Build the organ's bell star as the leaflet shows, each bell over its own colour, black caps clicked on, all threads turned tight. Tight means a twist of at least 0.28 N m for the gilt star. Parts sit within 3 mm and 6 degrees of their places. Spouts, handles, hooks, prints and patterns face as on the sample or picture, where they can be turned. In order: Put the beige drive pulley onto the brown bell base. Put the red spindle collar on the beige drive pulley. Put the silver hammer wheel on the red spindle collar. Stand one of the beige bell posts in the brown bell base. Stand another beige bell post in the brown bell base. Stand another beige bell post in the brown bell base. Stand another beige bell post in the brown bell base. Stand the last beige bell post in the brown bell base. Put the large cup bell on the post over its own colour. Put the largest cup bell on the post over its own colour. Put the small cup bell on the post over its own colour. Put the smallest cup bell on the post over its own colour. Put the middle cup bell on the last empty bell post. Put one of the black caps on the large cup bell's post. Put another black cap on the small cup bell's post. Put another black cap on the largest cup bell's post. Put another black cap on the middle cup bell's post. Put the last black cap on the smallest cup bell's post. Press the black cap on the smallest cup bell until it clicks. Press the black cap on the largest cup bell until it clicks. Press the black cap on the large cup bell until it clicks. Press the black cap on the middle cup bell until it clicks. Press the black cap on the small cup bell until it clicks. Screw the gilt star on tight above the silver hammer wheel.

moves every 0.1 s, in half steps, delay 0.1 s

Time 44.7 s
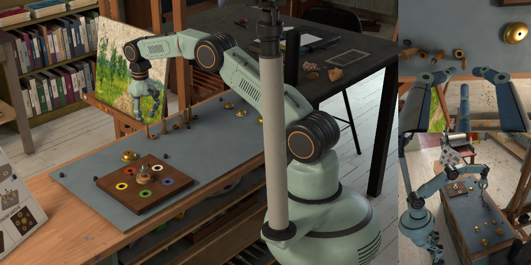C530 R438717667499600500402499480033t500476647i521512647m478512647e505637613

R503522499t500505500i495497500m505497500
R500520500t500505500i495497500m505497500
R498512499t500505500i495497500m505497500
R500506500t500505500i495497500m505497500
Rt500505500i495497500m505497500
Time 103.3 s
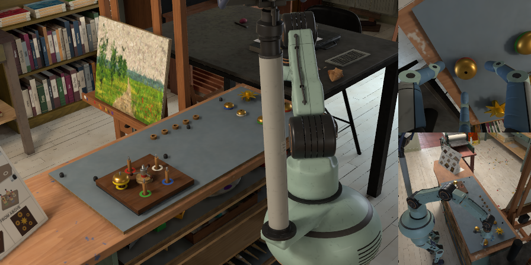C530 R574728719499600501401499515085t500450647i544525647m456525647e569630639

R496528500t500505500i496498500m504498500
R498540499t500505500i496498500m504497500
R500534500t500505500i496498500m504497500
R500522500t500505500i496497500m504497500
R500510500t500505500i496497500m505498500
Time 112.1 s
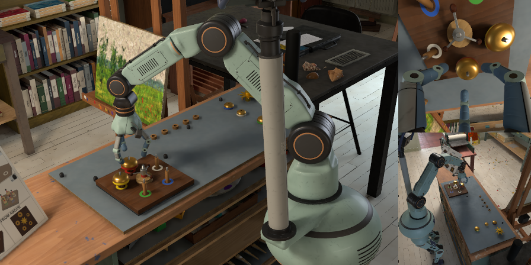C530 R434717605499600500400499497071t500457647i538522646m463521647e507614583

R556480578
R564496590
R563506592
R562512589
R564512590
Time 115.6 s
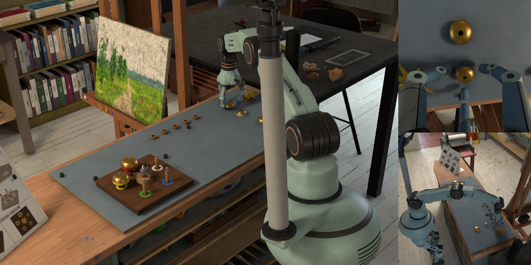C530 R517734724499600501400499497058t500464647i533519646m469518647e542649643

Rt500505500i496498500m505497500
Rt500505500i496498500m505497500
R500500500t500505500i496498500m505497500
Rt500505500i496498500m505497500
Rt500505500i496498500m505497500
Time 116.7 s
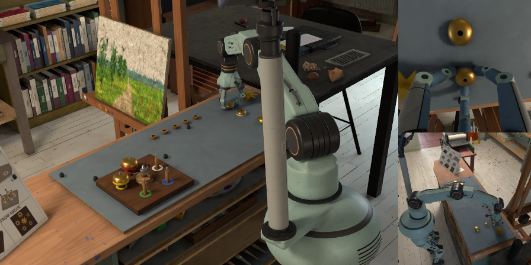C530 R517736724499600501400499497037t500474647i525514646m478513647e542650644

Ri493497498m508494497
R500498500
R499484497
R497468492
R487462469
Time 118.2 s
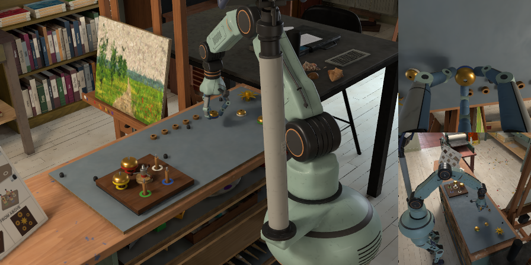C530 R500723680499600501400499497036t500474646i524514646m479512647e536613615

R462486399
R462486401
R462486401
R461486398
R461486398
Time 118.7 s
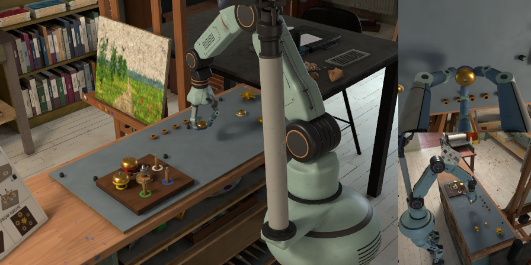C530 R490720653499600501400499497036t500474646i524514646m479512647e534603600

R460486400
R460486400
R462486401
R461486398
R462486399
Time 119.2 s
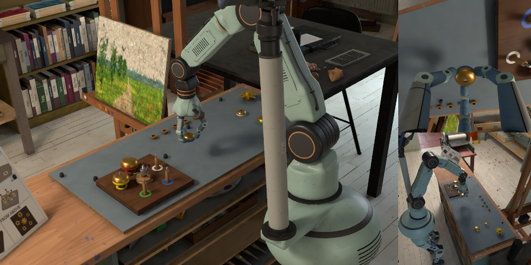C530 R479716625499600501400500497036t500474646i524514646m479512647e534597586

R460486400
R460488400
R461492403
R465502413
R472510427
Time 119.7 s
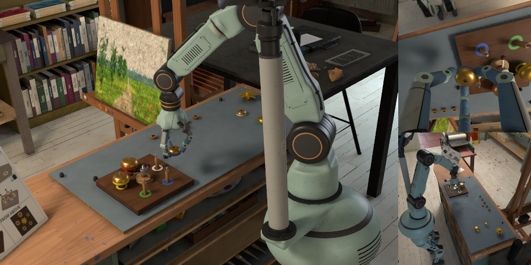C530 R469713598500600501400500497036t500474646i524514646m479512647e533595576

R481514453
R489512476
R496508490
R498506495499500502500
hold
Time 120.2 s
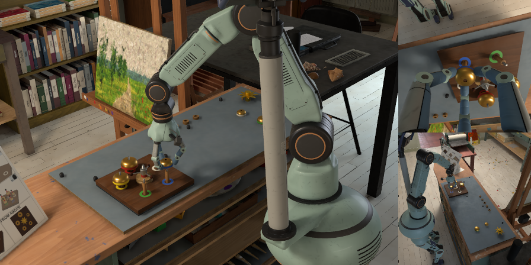C530 R464715586500600501400500497036t500474646i524514646m479512647e530596574

hold
hold
Ri490495497m511491495
hold
hold
hold
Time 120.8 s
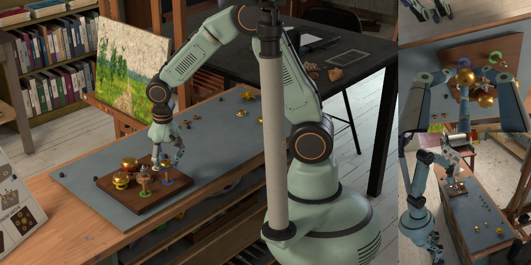C530 R464716586499600500400499497036t500474646i524514646m478512647e530596574

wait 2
R503512503
R504524506i491494496m511492495
R502524505
R499518502
R500514500
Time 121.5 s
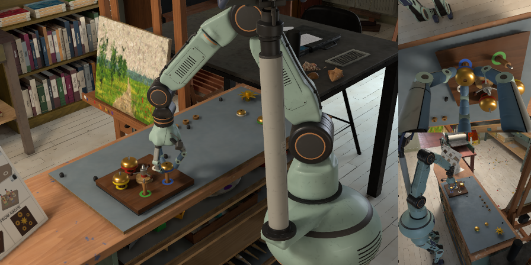C530 R464720587499600500400499497036t500474646i524514646m478512647e528598574

R500514500
R500518500
R498522499
R498516499
hold
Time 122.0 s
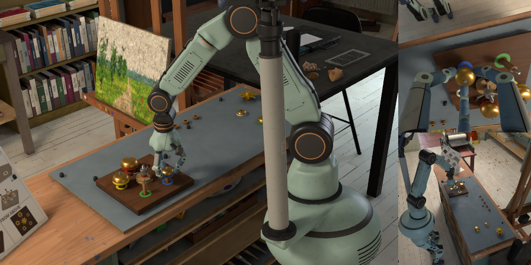C530 R464724587499600500400499497036t500474646i524514646m478512647e525599575

hold
Rt500506498i495496498m507495497
R500498500t500502499i498499499m502498499
Rt500499500i501501500m499500500
Rt500497500i502502500m497501500
R500496500t500495500i504502500m496502500
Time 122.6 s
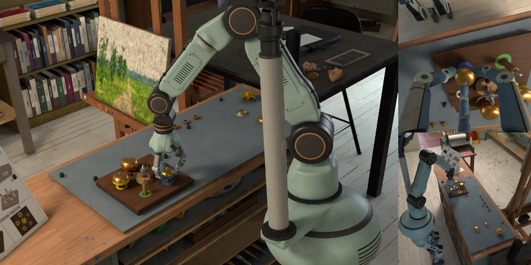C530 R464725587499600501400499497038t500473647i525514646m477512647e524599575

R500492500t500485499i512507500m486509499
R500478500t500488500i509505500m488508500
R503464503m492506500
R511456520i502501500
R522456540
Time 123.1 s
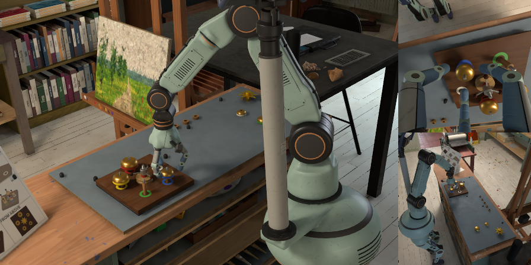C530 R464720587499600501400499497065t500459646i535520646m465520647e527598575

R536470568
R548488588
R550500597
R551508600
R554512599
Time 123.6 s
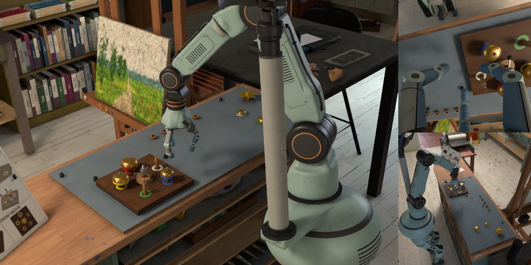C530 R474714605499600500400499497066t500459647i535520646m465521647e536595579

R554514599
R553514601
R552512598
R551512600501500498500
R551514600
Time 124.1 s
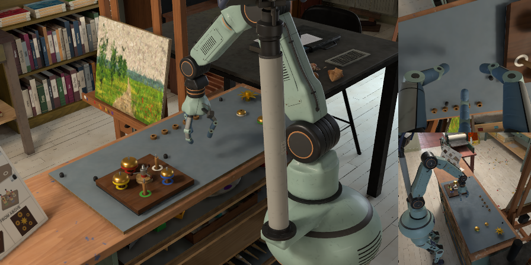C530 R488717632498600500400498497066t500459647i535520646m465521647e538597589

R553514601
R554512599
R553512596
R552514598
R551514600
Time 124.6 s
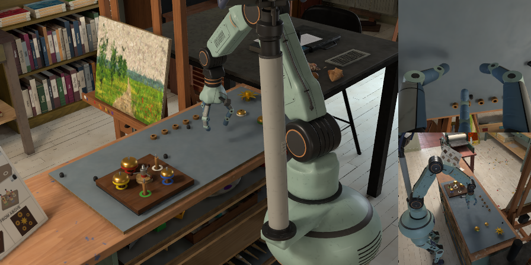C530 R503720659499600499400499497066t500459647i535520646m465521647e539602602

R552512598
R554512599
R552512598
R551512600
R550514597
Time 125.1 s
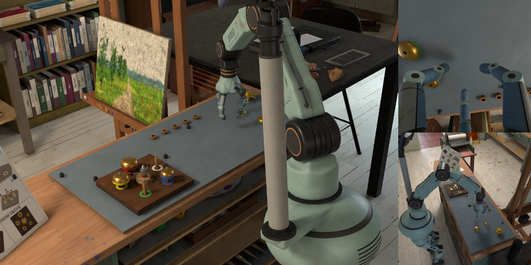C530 R517724686499600500400499497066t500459647i535520646m465521647e543612618

R548514588
R539514573
R526516550
R514516528
R504510510
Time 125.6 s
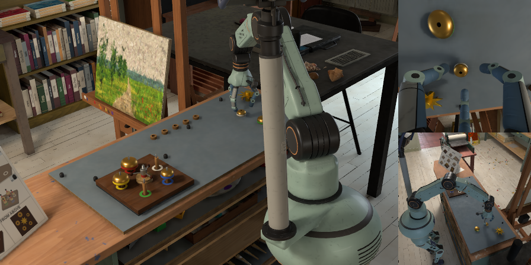C530 R528728707499600500400499497066t500459647i535520646m465521647e547625632

hold
hold
R500500500
R500502500t500505500i496498500m504497500
R498506499
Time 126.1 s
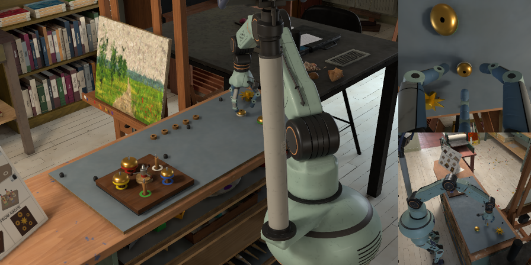C530 R529729709499600500400499497066t500459647i535520646m465521647e547626633

R498514499t500505500i496498500m504497500
R498526499t500505500i496498500m505497500
R500534500t500505500i496498500m505498500
R500528500t500505500i496498500m505498500
R500518500t500505500i496498500m505497500
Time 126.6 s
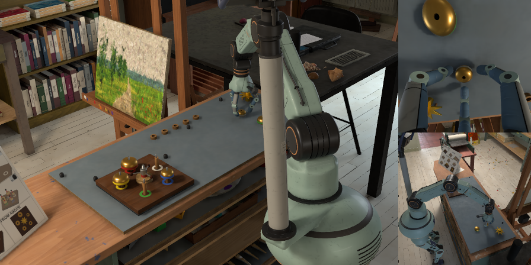C530 R528735708499600500400499497050t500467647i529517646m472516647e547629634

Rt500505500i496498500m504497500
Rt500505500i496498500m505497500
Rt500505500i496498500m505497500
Rt500505500i496498500m505497500
Rt500505500i497498500m505497500
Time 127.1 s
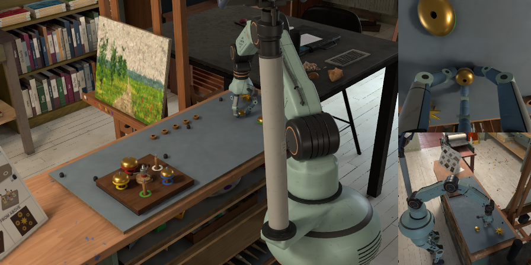C530 R528736708499600500400499497036t500475647i524514646m478513647e547630635

Rt500500499i496498500m501499500
Rt500503499i497498499m505497498
Rt500506498i493495497m509495496
Rt500509497i492495496m511494495
Rt500508497
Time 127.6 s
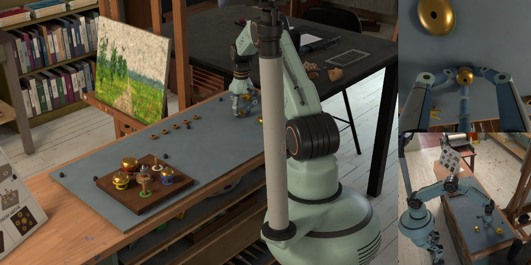C530 R528736708499600500400499497032t500476647i522513646m480511647e547630635

hold
hold
R499484497500498500500i492495497
R495468491500494500500
R479462472500490500500
R462464447500488500500
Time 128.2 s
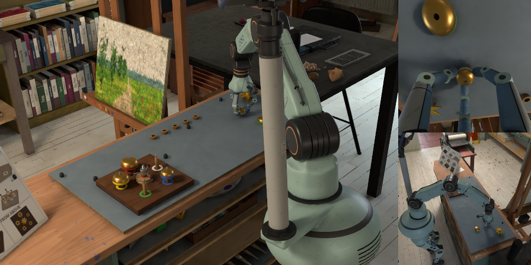C530 R528733708499600501400499495032t500477646i522513646m480512647e547628634

R446470427500486500500
R438478417498486499500
R436484414498486499500
R437484412500486500500t500508497i490494496m511493495
R436482410500486500500
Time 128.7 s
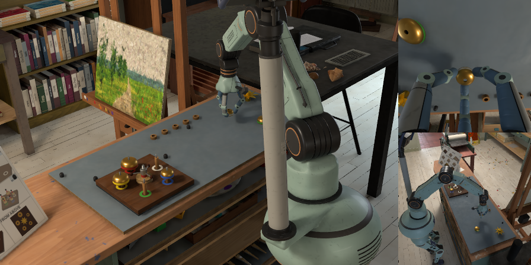C530 R514726689499600501401499483032t500477646i522513646m480512647e541615621

R435482412498488499500
R435484414497488501500
R436484414497486501500
R437484412500486500500
R435484412500486500500
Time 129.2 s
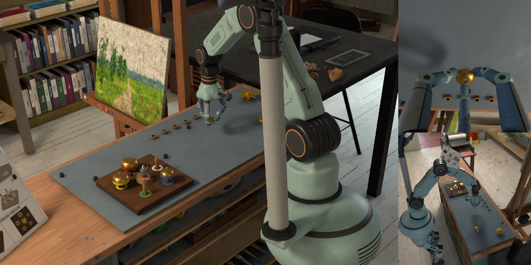C530 R497721665499600500404499471031t500477646i522513646m480511647e536606607

R436484414497486501500
R436484414497488501500
R436482414499488502500
R435482412500486500500
R436484414498486499500
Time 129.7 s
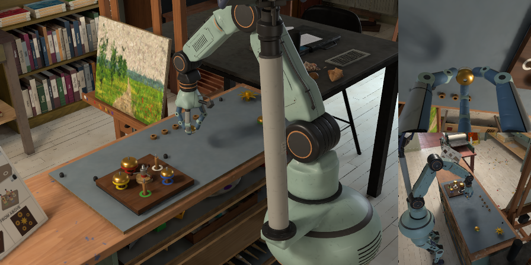C530 R479717641499600501409499459031t500477646i522513646m480511647e532602594

R436486414497486501500
R435486414499486502500
R436488414499486502500
R444500422498486499500
R452510434498488499500
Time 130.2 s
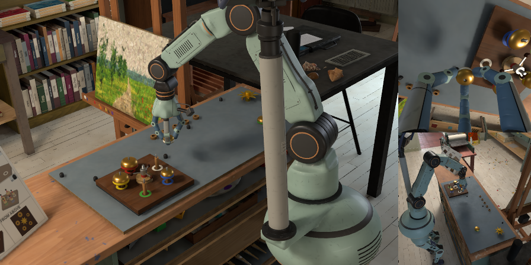C530 R462713617499600501415500447031t500477646i522513646m480511647e527601585

R468514458499490502500
R484512480499492502500
R495510491
R497506497
hold
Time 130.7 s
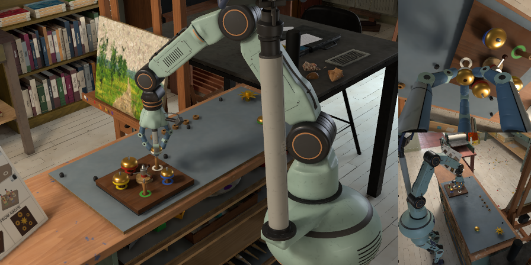C530 R455716607499600500420500440031t500477646i522513646m480511647e522603582

hold
R500500500
hold
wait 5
R498510499
R499518497
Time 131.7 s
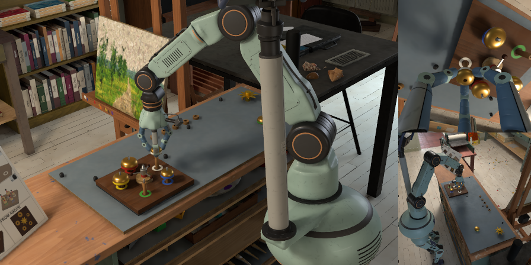C530 R454716607499600500420499441031t500477646i522513646m480511647e521603582

R499520497
R500518500
R500516500
R500514500
R500518500
